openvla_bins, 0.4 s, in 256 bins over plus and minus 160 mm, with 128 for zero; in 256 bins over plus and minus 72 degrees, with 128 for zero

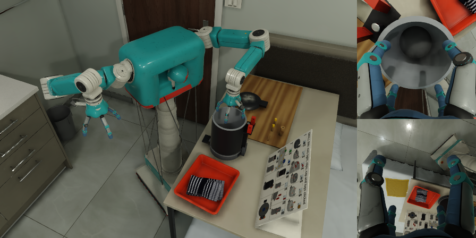R -299 25 1123, 3 72 70, 81 -43 40, 126, tips 0 -73 123, 72 0 123, 0 72 123, -72 0 123. L 255 -29 1417, 2 72 69, -43 63 -65, 115, tips 0 64 123, 64 0 123, 0 -64 124, -64 0 123. Base. Camera 1239, -3 -72 -70

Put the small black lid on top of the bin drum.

128 128 128 128 128 128 255 128 128 128 128 128 128 128 128 128 128 128 128 140 107 126 127 124 119 194 128 118 128 119 128 128 128 137 128 137 128 128 128 128 128
